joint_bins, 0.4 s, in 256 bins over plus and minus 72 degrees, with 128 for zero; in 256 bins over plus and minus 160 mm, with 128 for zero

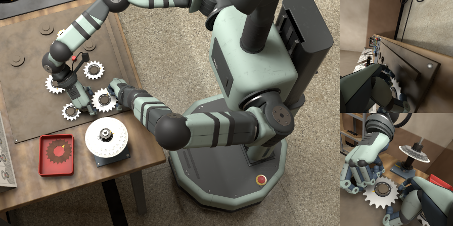R joints 98 20 57 57 48 -64 -115, 507 -112 863, -43 1 -90, 5 100 -1, 31, tips 13 10 91, 13 69 91, 5 37 63, -8 34 56. L joints 117 0 45 108 7 15 -90, 440 -107 862, 43 -3 -90, 7 100 0, 30, tips 13 -10 91, 13 -69 91, 5 -37 62, -8 -34 56. Torso joints 696. Base. Camera 506 592 2453, -13 -35 -93, -95 31 1

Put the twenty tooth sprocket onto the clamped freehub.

128 129 129 129 128 129 128 97 128 128 128 128 128 129 128 128 128 128 128 128 128 128 128 127 128 127 128 96 128 128 128 128 128 128 128 128 128 128 128 128 128 128 128 128
